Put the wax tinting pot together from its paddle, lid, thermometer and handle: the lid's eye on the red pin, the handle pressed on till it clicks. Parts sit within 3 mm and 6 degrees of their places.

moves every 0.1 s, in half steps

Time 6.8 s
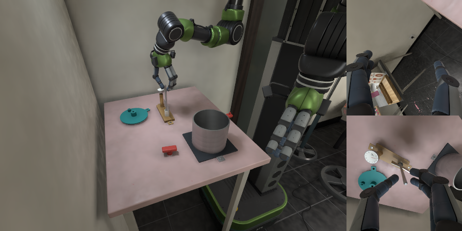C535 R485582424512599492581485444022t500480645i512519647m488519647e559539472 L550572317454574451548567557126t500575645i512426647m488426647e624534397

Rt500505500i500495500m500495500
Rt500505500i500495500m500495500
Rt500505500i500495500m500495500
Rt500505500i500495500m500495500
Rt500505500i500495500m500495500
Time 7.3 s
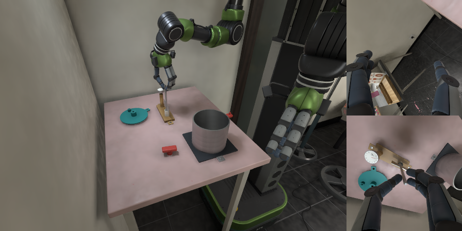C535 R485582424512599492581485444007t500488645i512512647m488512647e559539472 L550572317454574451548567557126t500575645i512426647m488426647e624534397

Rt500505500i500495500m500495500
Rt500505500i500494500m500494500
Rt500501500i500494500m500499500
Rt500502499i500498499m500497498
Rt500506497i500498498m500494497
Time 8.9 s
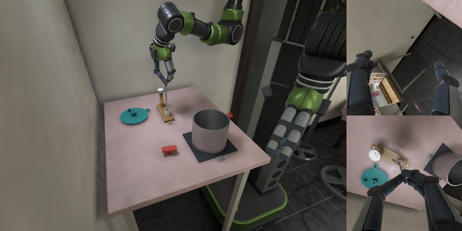C535 R485574423512599492581485444000t500493644i512503644m488509647e558539471 L550572317454574451548567557126t500575645i512426647m488426647e624534397

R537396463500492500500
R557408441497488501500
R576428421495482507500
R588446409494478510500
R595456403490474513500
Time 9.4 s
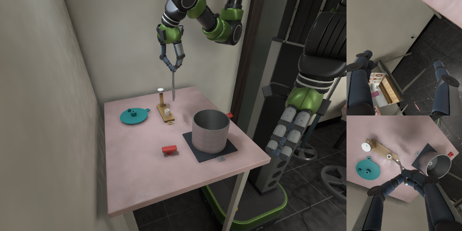C535 R495557412509599491586487451000t500493644i512503644m488510647e557538466 L550572317454574451548567557126t500575645i512426647m488426647e625534397

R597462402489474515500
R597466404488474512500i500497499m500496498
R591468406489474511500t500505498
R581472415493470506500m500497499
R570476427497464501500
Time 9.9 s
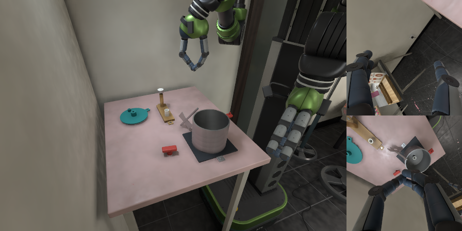C535 R513550393503599486594493468000t500496644i512504645m488504645e560538462 L550572317454574451548567557126t500575645i512426647m488426647e624534397

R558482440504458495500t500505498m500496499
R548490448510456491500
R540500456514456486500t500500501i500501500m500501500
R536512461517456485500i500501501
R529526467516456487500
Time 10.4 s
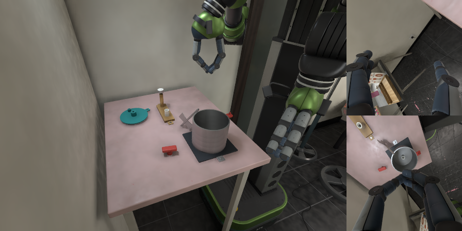C535 R523549382511599495599489495000t500495645i512505645m488505646e559536454 L550572317454574451548567557126t500575645i512426647m488426647e624534397

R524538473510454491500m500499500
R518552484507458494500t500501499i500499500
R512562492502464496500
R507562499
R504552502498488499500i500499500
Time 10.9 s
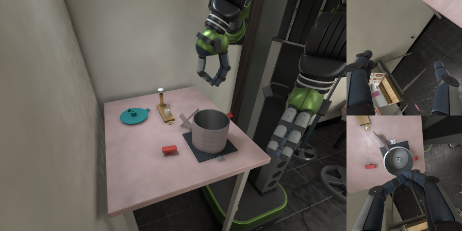C535 R526559379516599504597484520000t500495644i512505646m488505646e559536455 L550572317454574451548567557126t500575645i512426647m488426647e624534397

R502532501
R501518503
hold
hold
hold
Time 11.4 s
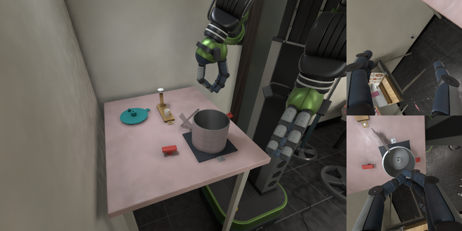C535 R526563379516599504596484522000t500495644i512505646m488505646e560537457 L550572317454574451548567557126t500575645i512426647m488426647e624534397

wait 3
R497506507501496503500
R490514513505492504500t500499500i500501500m500501500
R482526523508482508500t500492501i500507501m500507501
R474534530511474511500t500494501i500505501m500505501
R470540535513466516500t500487501i500513501m500512501
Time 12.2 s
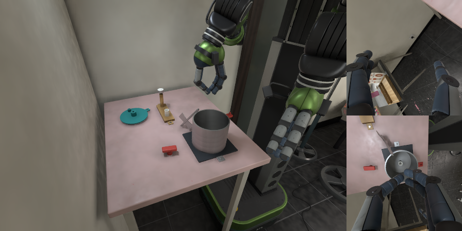C535 R523566381512599508595486529002t500490645i512509647m488509647e560537459 L550572317454574451548567557126t500575645i512426647m488426647e624534397

R469542537516462520500t500489500i500511500m500511500
R472542536515458521500
R473540534514456523500m500504500
R473540532511456524500
R475542533511456524500
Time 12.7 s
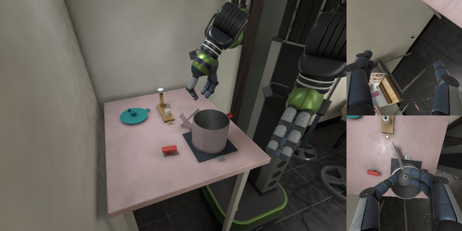C535 R517575388495598519585494553024t500479645i512520647m488520647e563539466 L550572317454574451548567557126t500575645i512426647m488426647e624534397

R476550531509458525500
R478558532509460525500
R483570525507466520500
R488576519503476514500
R493572512501486509500
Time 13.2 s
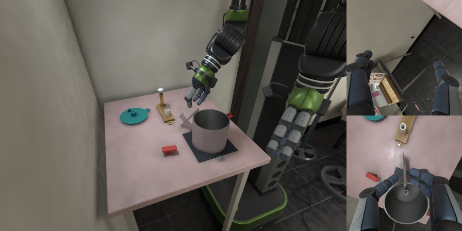C535 R512586393476595521569502572024t500479645i512520647m488520647e566540475 L550572317454574451548567557126t500575645i512426647m488426647e624534397

R497562507
R498548504
R501538503
R501524503
hold
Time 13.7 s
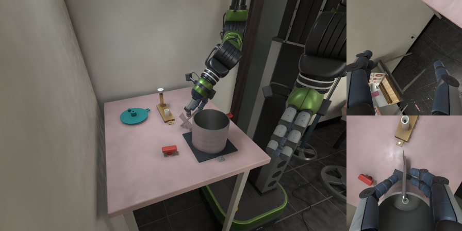C535 R511596394473594520567503574024t500479645i512520647m488520647e567540477 L550572317454574451548567557126t500575645i512426647m488426647e624534397

R502504501
hold
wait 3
R500500500
R501500498t500503500i500496500m500496500
Rt500504500i500495500m500495500
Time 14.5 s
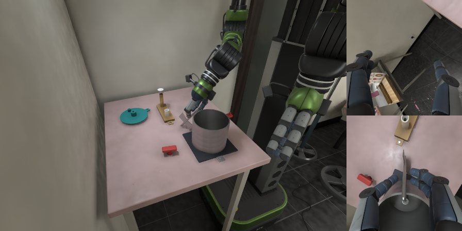C535 R511597394473594520567503574024t500479645i512520647m488520647e567540477 L550572317454574451548567557126t500575645i512426647m488426647e624534397

Rt500504500i500495500m500495500
Rt500504500i500495500m500495500
Rt500504500i500495500m500495500
Rt500504500i500495500m500495500
Rt500504500i500495500m500494500
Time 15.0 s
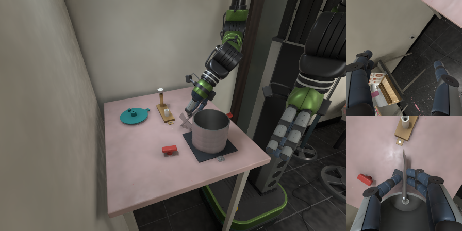C535 R511597393473594520567503574009t500486645i512512647m488511647e567540477 L550572317454574451548567557126t500575645i512426647m488426647e624534397

Rt500504501i500495500m500494500
Rt500504501i500494500m500494500
Rm500499500
Rt500503498i500498499m500496498
Rt500506496i500497497m500493496
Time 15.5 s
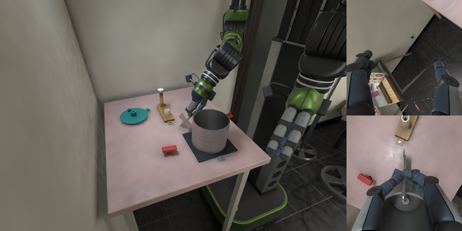C535 R511597393473594520567503574000t500489646i512505647m488508648e567540477 L550572317454574451548567557126t500575645i512426647m488426647e624534397

Rt500509495i500495497m500491495
Rt500508496i500496498
Ri500497499m500491496
hold
Rm500490496
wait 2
R498496504497500497500
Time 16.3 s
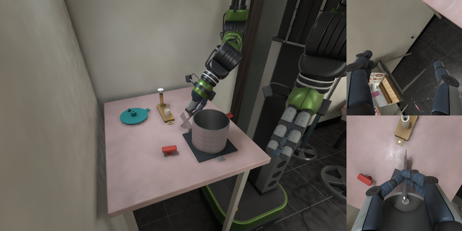C535 R511597393473594520567503574000t500491644i512501644m488507647e567540477 L550572317454574451548567557126t500575645i512426647m488426647e624534397

R494492508492500492500
R486488518485500485500
R478484527477502477500
R471482533470506472500
R466480535464512472500
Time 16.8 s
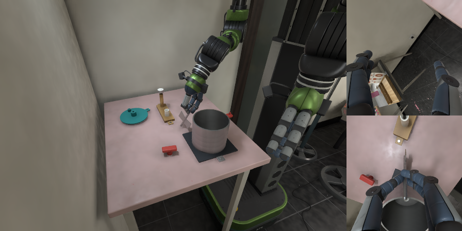C535 R508595397486599508569504572000t500491644i512501644m488507647e568540481 L550572317454574451548567557126t500575645i512426647m488426647e624534397

R465482537462518471500
R467484538461522473500
R469486537465528475500
R470484535466532477500
R473480532470536479500
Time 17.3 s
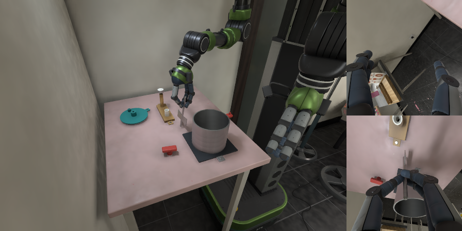C535 R502592403503599484581507558000t500491644i512501644m488507647e573539485 L550572317454574451548567557126t500575645i512426647m488426647e624534397

R478470527475540481500
R484454522482544486500
R491438516487546490500
R498418510493542495500
R503402503496536498500
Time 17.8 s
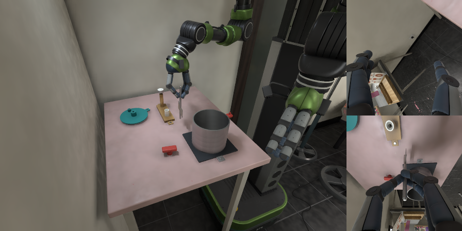C535 R499581406505596472594505533000t500491644i512501644m488507647e576539486 L550572317454574451548567557126t500575645i512426647m488426647e624534397

R508388497500524500500
R514382488
R529386473
R544398458
R562422439
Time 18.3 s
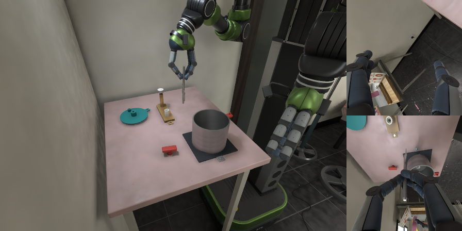C535 R504560402502596472597505525000t500491644i512501644m488507647e572539484 L550572317454574451548567557126t500575645i512426647m488426647e624534397

R575446425
R585468416
R589486412
R586506414t500506498m500489495
R578526422
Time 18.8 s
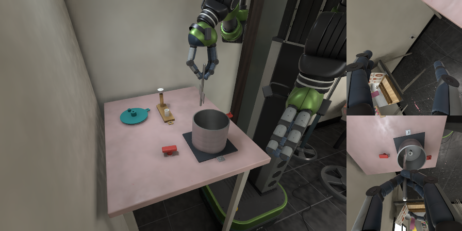C535 R519556385502596472597505525000t500491644i512501644m488507647e567540478 L550572317454574451548567557126t500575645i512426647m488426647e624534397

R561556443
R541576463
R523578481
R512564492
R504540500
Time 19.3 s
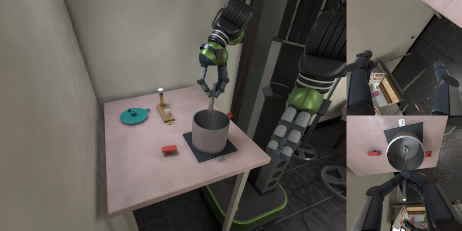C535 R526569379502596472597505525000t500491645i512501644m488507647e567540478 L550572317454574451548567557126t500575645i512426647m488426647e624534397

hold
hold
R502500501498500499500
hold
hold
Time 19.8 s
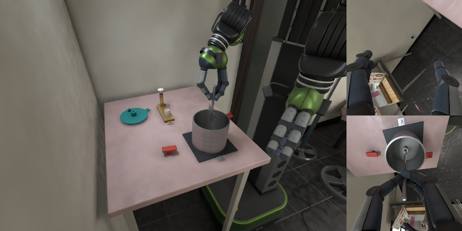C535 R526571379503596472597505525000t500491645i512501644m488507647e567540479 L550572317454574451548567557126t500575645i512426647m488426647e624534397

hold
R501510503
R501522503
R501540503
R501552503
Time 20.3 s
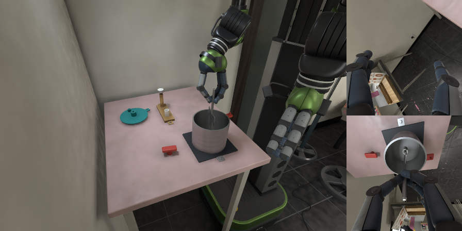C535 R526575379503596472597505525000t500491645i512501644m488507647e567540479 L550572317454574451548567557126t500575645i512426647m488426647e624534397

R501552503
R501544503
R501536503
R501530503
R501528503
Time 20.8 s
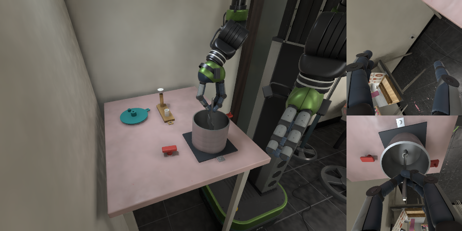C535 R526583379503596472597505525000t500491645i512501644m488507647e568540481 L550572317454574451548567557126t500575645i512426647m488426647e624534397

R502526501
R502526501
R502526501
R501524503
R501522503
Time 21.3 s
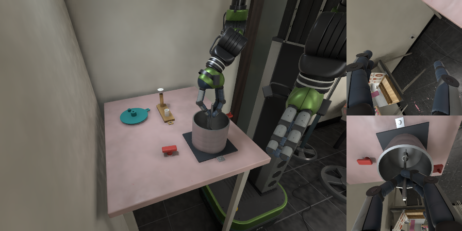C535 R526588379503596472597505525000t500491645i512501644m488507647e568540481 L550572317454574451548567557126t500575645i512426647m488426647e624534397

hold
R502508501
hold
hold
hold
Rt500504498m500492496
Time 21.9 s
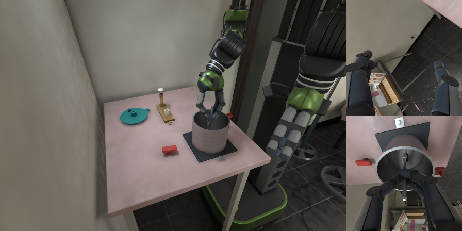C535 R526590379503596472597505525000t500491645i512501644m488507647e568540481 L550572317454574451548567557126t500575645i512426647m488426647e624534397

Rt500501500i500499500m500497499
Rt500499500i500501500m500501500
Rt500498500i500503500m500502500
Rt500497500i500504500m500503500
Rt500496500i500505500m500504500
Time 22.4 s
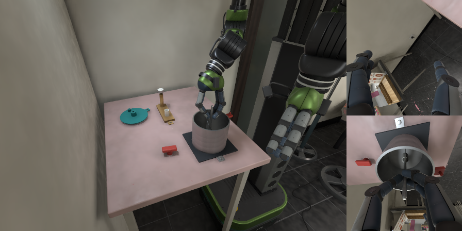C535 R526590379503596472597505525002t500488645i512504644m488510647e568540481 L550572317454574451548567557126t500575645i512426647m488426647e624534397

Rt500492500i500512501m500509499
Rt500494500i500512502m500507500
hold
Ri500505501
hold
hold
